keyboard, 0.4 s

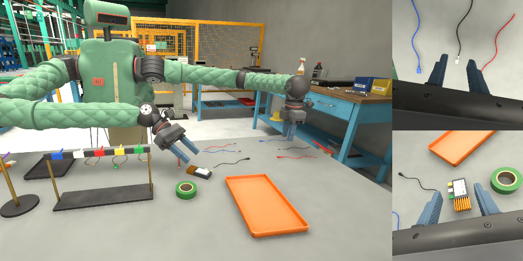R -11 323 598, 75 53 -39, -47 0 -88, 56. L 394 326 787, 0 100 0, 11 0 -99, 34. Camera 1209, 1 37 93, 100 -2 0

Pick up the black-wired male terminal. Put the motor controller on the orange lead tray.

R> d1 f3 L> a2 f4 s1
